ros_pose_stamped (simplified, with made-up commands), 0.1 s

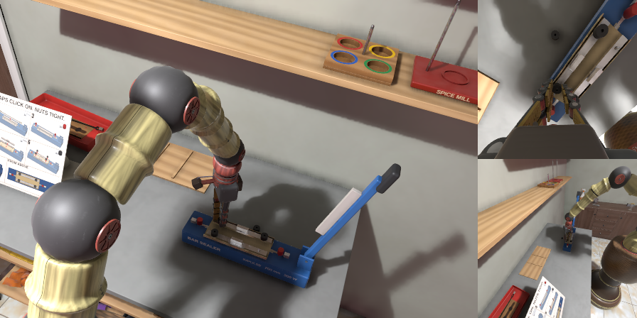R 613 -13 97, 0 0 -100, -74 -67 0, 19. Base. Camera -122 -318 1081, 69 26 -68, 43 -90 9
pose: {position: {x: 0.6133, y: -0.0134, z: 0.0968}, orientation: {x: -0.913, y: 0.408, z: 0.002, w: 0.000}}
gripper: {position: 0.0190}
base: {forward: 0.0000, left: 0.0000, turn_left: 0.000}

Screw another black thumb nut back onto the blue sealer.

pose: {position: {x: 0.6135, y: -0.0138, z: 0.0972}, orientation: {x: -0.765, y: 0.644, z: 0.002, w: 0.000}}
gripper: {position: 0.0091}
